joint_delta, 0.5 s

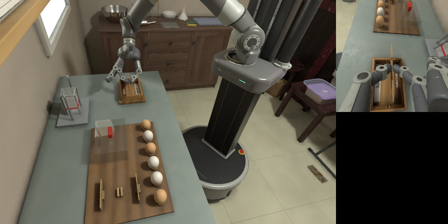R joints 43 48 -22 97 33 85 -90, 472 -356 109, 42 50 -76, 83 -55 9, 0, tips 0 -12 175, 30 102 174, 0 10 177, -30 102 174. Torso joints 794. Base. Camera 940 376 676, -54 -50 -67, -73 68 7

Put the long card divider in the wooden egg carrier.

R536534503472487507474500t500506497i500506496m500489495r500506496 B500500500
